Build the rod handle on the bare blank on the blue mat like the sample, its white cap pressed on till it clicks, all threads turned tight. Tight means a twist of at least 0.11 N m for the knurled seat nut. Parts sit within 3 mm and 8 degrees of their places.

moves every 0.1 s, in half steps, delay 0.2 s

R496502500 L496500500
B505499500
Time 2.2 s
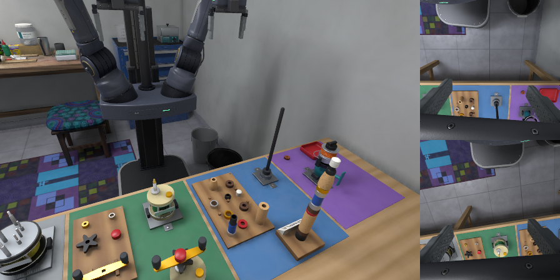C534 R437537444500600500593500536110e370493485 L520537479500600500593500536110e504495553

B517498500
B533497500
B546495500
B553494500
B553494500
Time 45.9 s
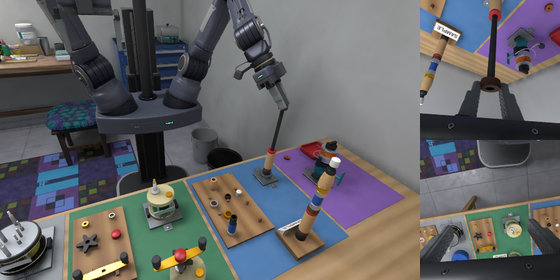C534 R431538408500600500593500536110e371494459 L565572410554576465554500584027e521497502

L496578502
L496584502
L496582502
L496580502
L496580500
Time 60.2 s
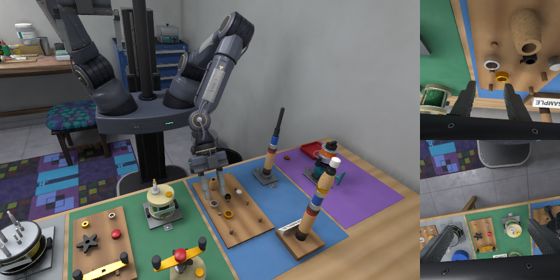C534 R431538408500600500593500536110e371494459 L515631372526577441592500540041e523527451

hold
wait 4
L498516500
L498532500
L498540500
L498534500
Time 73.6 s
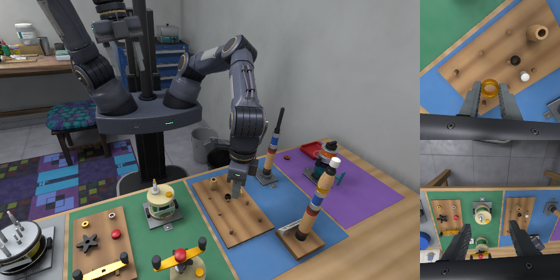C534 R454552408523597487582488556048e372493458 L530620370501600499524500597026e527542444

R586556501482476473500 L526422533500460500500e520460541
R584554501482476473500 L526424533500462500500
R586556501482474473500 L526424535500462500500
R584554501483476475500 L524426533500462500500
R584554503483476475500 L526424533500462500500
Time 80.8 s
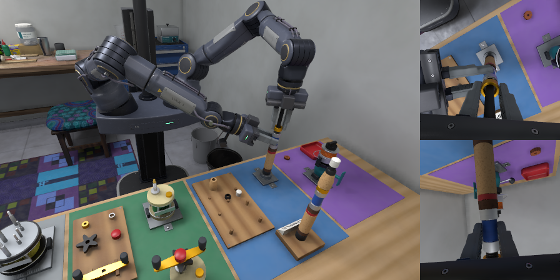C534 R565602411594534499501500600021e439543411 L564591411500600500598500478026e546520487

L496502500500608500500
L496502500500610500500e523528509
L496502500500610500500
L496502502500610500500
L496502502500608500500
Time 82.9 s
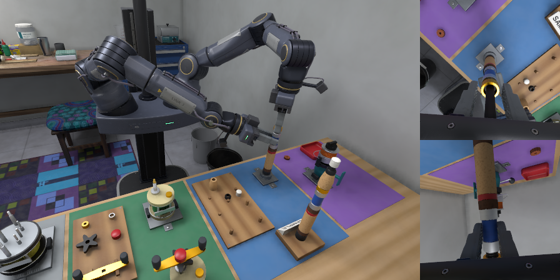C534 R565602411594534499501500600021e439543411 L564591411500600500473500404036e553528488

L498500500500388500500
L498500502500384500500
L496500502500386500500e494492500
L496500500500386500500
L498502500500386500500
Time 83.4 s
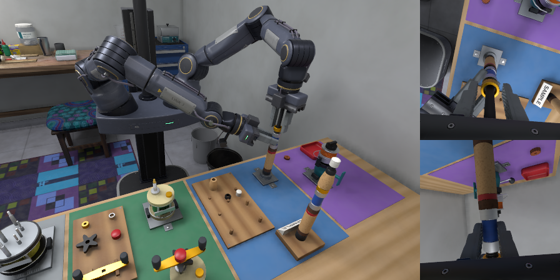C534 R565602411594534499501500600021e439543411 L564591411500600500569500428036e549523487

L498500500500384500500
L498500500500386500500e494494498
L496500500500386500500
L496500502500384500500
L496500502500388500500
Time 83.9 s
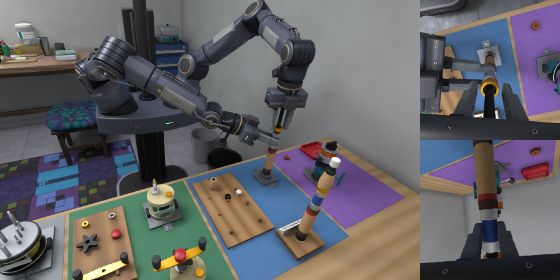C534 R565602411594534499501500600021e439543411 L564591411500600500598500522036e545519486

L498500500498386500500e494496498
L498502500500386500500
L498502502500384500500
L496500500500386500500
L496500500500386500500e494496496
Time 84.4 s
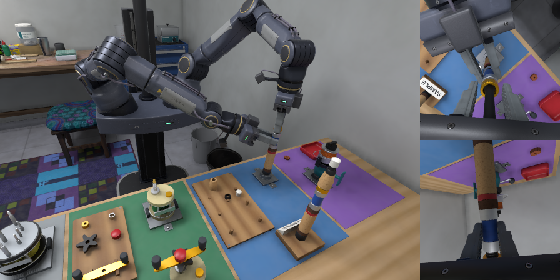C534 R565602411594534499501500600021e439543411 L564591411500600500541500591036e541516485

L496500500500386500500
L498500502500384500500
L498500500500386500500
L496500500500386500500e496498494
L496500500500386498500
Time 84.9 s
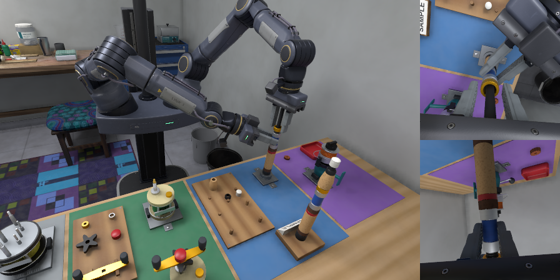C534 R565602411594534499501500600021e439543411 L564591411500600500435500576036e537513482

L496500502500384498500
L496500500498392500500
L498500500498430500500
hold
hold
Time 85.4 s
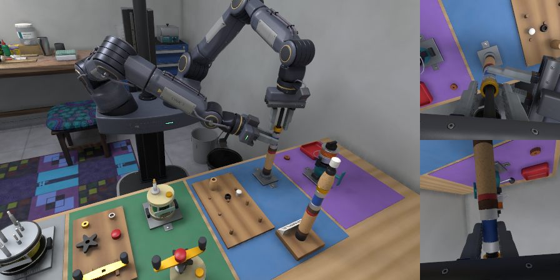C534 R565602411594534499501500600021e439543411 L564591411500600500401500489036e532510480

L496502502500500500464
hold
hold
hold
hold
hold
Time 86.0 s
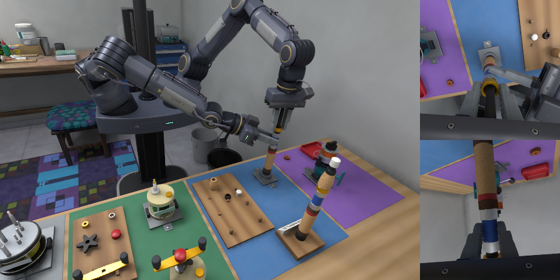C534 R565602411594534499501500600021e439543411 L564591411500600500401500484026e532510480

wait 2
L496500500500546500500
L496500500500592500500e527518508
L496500500500612500500
L496500502500614500500
L496500500500614500500
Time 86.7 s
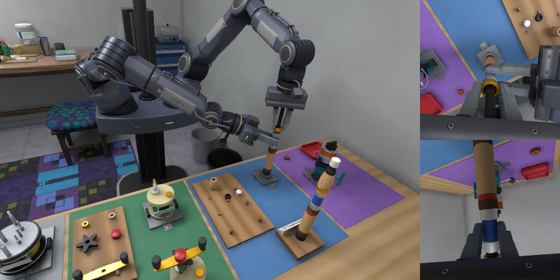C534 R565602411594534499501500600021e439543411 L564591411500600500403500525026e533511481

L496500500500616498500
L496500500500616498500e529520508
L496500502500614500500
R498502502 L498500502500614500500
L496500502500614500500
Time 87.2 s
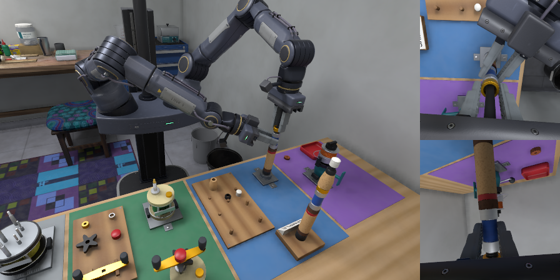C534 R565602411594534499501500600021e439543411 L564591411501600500471500596026e538513483

L496500500500614498500
L496500500500616498500e527520508
L496500502502614500500
L496502502502616500500
L496500502500616500500
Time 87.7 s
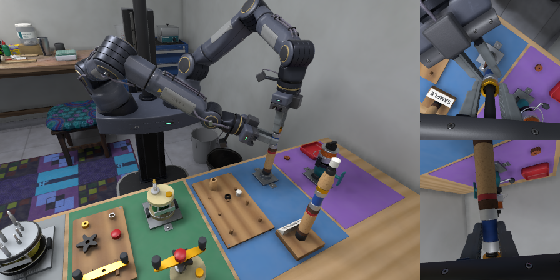C534 R565602411594534499501500600021e439543412 L564591411501600500567500574026e542516485

L496500502500614500500e527524508
L496500502500616500500
L496500500500614500500
L496500502500616498500
L496500502500614498500e524526507
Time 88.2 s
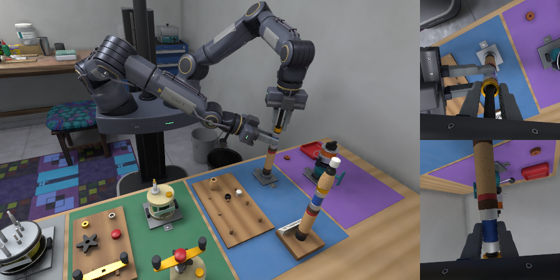C534 R565602411594534499501500600021e439543412 L564591411500600500598500480026e546520487

L496500502500614498500
L498502500500614500500
L498500500500616500500
L498500502500616498500
L496502502500614498500e523528509
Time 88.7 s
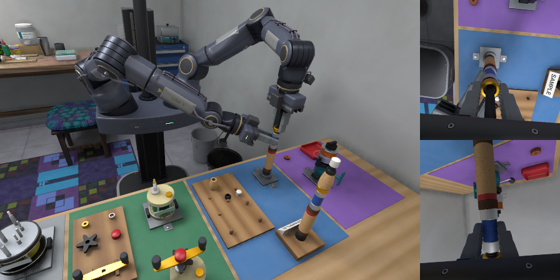C534 R565602411594534499501500600021e439543412 L564591411500600500534500406026e550524488

L498502500500612500500
L498502500500614500500
L496500500500606500510
L496500500500570500500
L496500500500528500500
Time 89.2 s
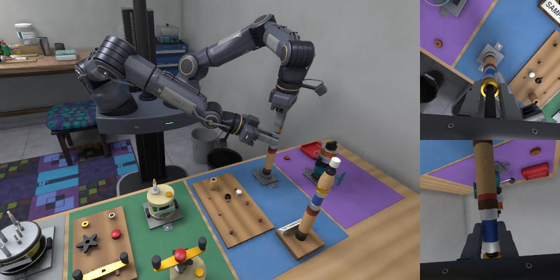C534 R565602411594534499501500600021e439543412 L564592411500600500437500422026e554529488

hold
hold
hold
L498502502
hold
hold
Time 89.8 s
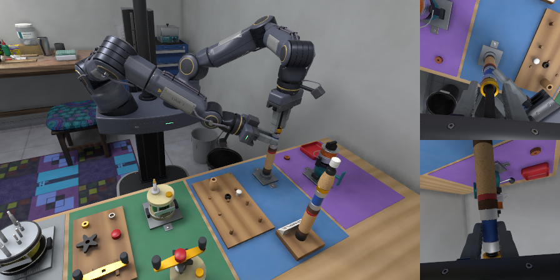C534 R565602411594534499501500600021e439543411 L564592411500600500422500437036e554530488

hold
L496500500500454500500e504504504
L496500500500408500500
L498500500500386500500
L498500500500388500500e494490502
L498500500500386498500
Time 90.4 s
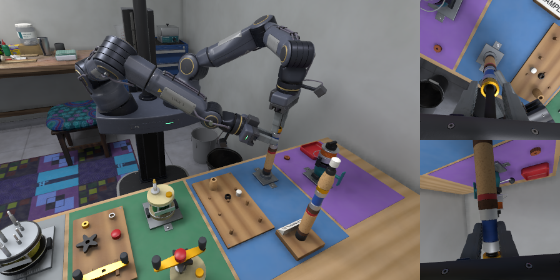C534 R565602411594534499501500600021e439543411 L564592411500600500446500416036e554529488

L496500502500386500500
L496500502500386500500e494492502
L498500500500384500500
L498502500500386500500
L496498500500386500500
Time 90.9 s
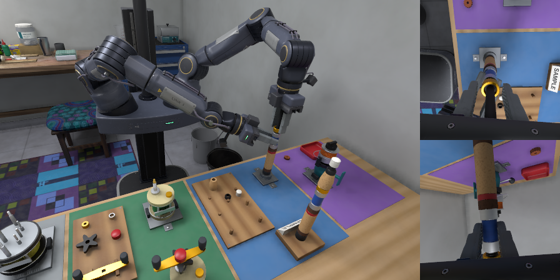C534 R565602411594534499501500600021e439543411 L564592411500600500534500406036e550524488

L496500502500384500500e494492500
L498500500500384500500
L498500500500386500500
L496500500500388500500
L496500502500386500500e494496498
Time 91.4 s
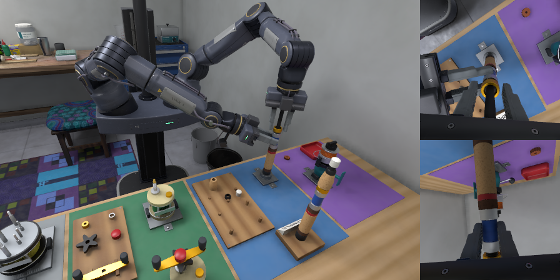C534 R565602411594534499501500600021e439543411 L564592411500600500598500481036e546520486

L498500500500386500500
L498500500500386500500
L496500500500386500500
L496500502500386500500
L498502500500386500500e496498496
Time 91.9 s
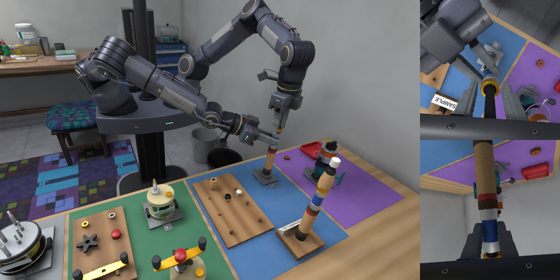C534 R565602411594534499501500600021e439543411 L564592411500600500559500581036e542517485

L498500500500384498500
L496500500500384500500
L496500502498384500500
L498500502498386500500
L498500502500388500500e496500494
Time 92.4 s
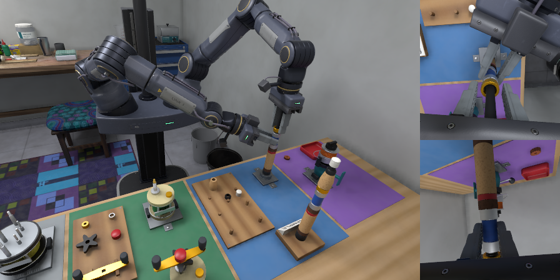C534 R565602411594534499501500600021e439543411 L564592411500600500461500592036e538513483

L496502500500384500500
L496502500500384500500
L496500500500394500500
L498500500500430500500
hold
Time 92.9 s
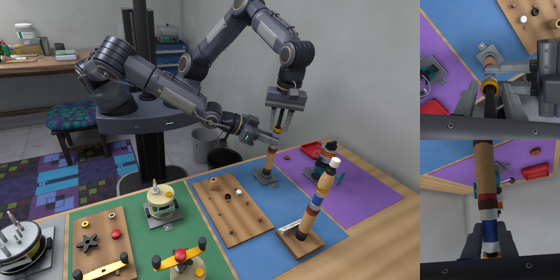C534 R565602411594534499501500600021e439543411 L564592411500600500401500515036e533511481

hold
L496500502500500500464
hold
hold
hold
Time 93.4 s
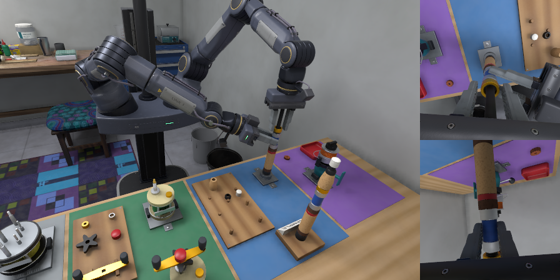C534 R565602411594534499501500600021e439543411 L564592411500600500401500484036e532510480

hold
hold
L496500500500546498500
L496500500500592498500e527514508
L498502500500614500500
L498502500500612500500
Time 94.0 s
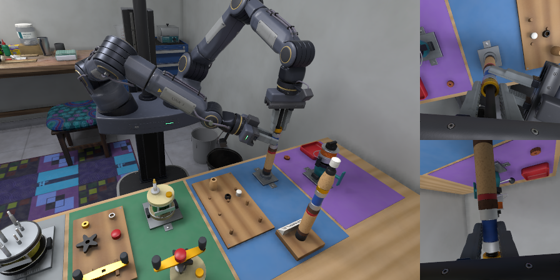C534 R565602411594534499501500600021e439543411 L564592411500600500400500495026e532510480

L496502500500612500500
L496502500500614498500
L496502500500614500500e529520512
L496502500500614500500
L496502502500616500500
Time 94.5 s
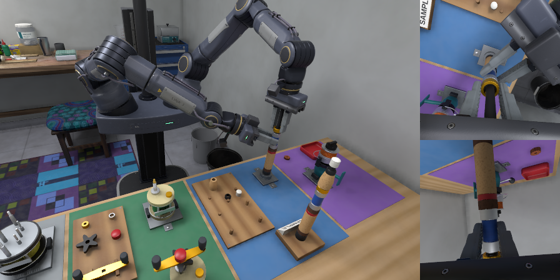C534 R565602411594534499501500600021e439543411 L564592411500600500444500583026e537513482

L496502502500614500500
L496502502500612500500
L496502502500614500500e527522510
L496502502500614500500
L496502502500614500500
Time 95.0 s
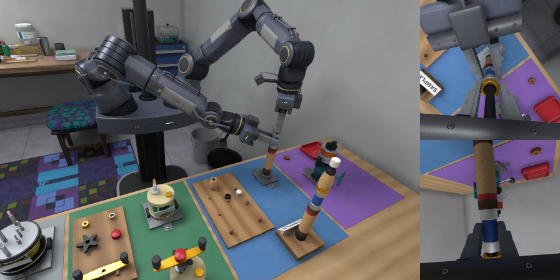C534 R565602411594534499501500600021e439543412 L564592411500600500542500591026e541515484

L496502500502614500500
L496502500502616500500e525524509
L496502502500616500500
L496502502500614500500
L496502502500614500500e525526509
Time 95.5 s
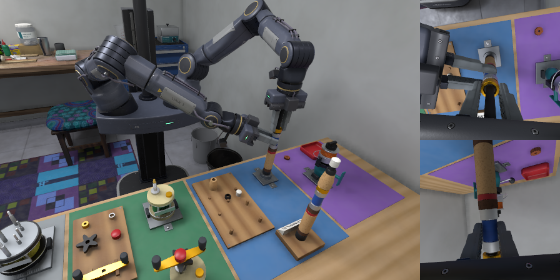C534 R565602411594534499501500600021e439543412 L564592411500600500599500511026e545519486

L496502502500614500500
L498502502500614500500
L498502502500614500500
L498502502500612498500e524528507
L498502502500616498500
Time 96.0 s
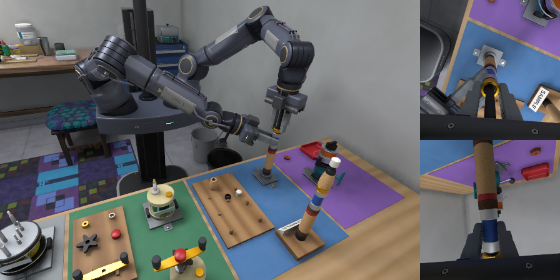C534 R565602411594534499501500600021e439543412 L564592411500600500560500420026e549524488

L498502502500614500500
L498502500500614500500
L498502500500616498500e520528505
L498502500500606498510
L498502500500568500500
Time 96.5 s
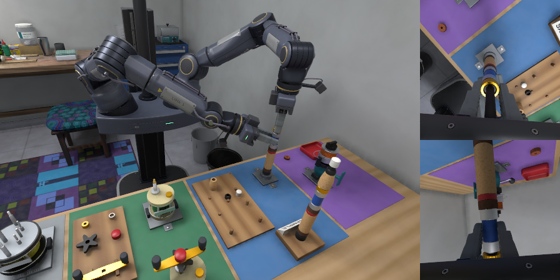C534 R565602411594534499501500600021e439543412 L564592411500600500463500407026e553528488

hold
hold
hold
hold
L496500502500454500500
L496500502500410500500e498494504
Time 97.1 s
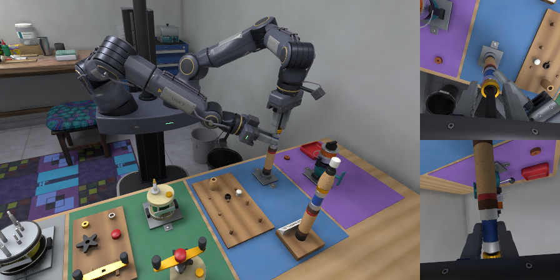C534 R565602411594534499501500600021e439543411 L564592411500600500423500437036e555531488

L496500500500386500500
L496500500500386500500
L496498500500386500500
L496500500500388500500e494492500
L498500500500384500500
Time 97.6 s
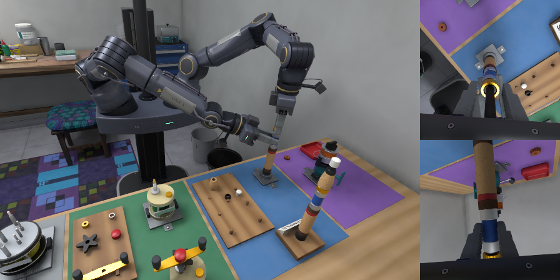C534 R565602411594534499501500600021e439543411 L564592411500600500485500401036e553527488

L498500502500386500500
L498500502500384500500
L496502500500384500500e494494498
L496500500500384500500
L496500500500384500500
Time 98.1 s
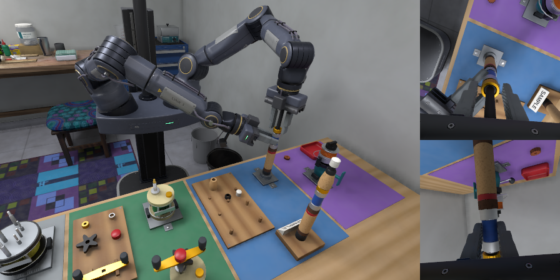C534 R565602411594534499501500600021e439543411 L564592411500600500575500434036e548522487

L498500500500386500500
L498500500500386500500e496496498
L498500500500384500500
L498500502500386500500
L496500502500384500500
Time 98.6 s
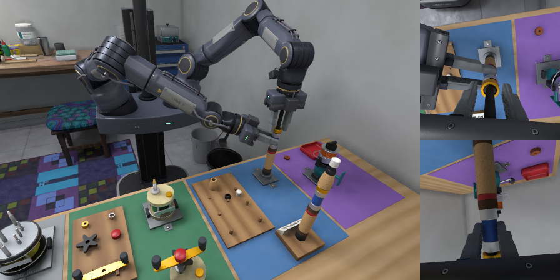C534 R565602411594534499501500600021e439543411 L564592411500600500598500521036e545519486

L496500500500386500500
L496502500500386500500e496498496
L498502500500386500500
L498500502500386500500
L496500500498384498500
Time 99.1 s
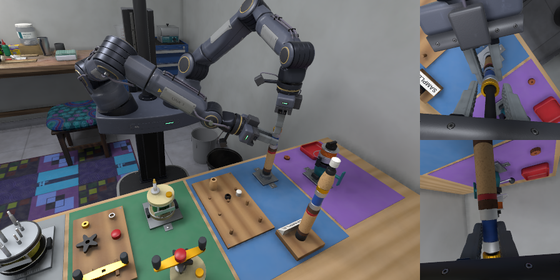C534 R565602411594534499501500600021e439543411 L564592411500600500522500598036e540515484

L496500500498386498500
L498500502500386500500e496500494
L498500500500386502500
L498502500500386500500
L496500500500386500500
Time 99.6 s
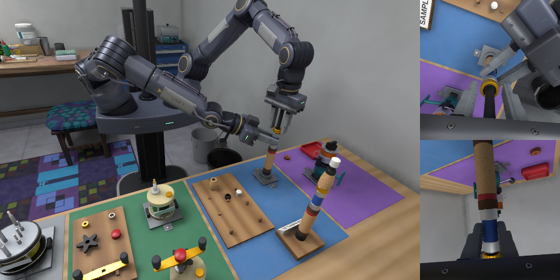C534 R565602411594534499501500600021e439543412 L564592411501600500428501569036e536512482

L496500502500394500500
L496500502500430500500
L496500500500472498500
hold
L498500500500500500464
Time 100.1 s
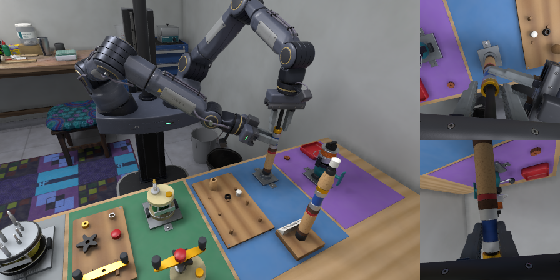C534 R565602411594534499501500600021e439543412 L564592411500600500401500486036e532510480

hold
hold
L496502502
hold
hold
hold
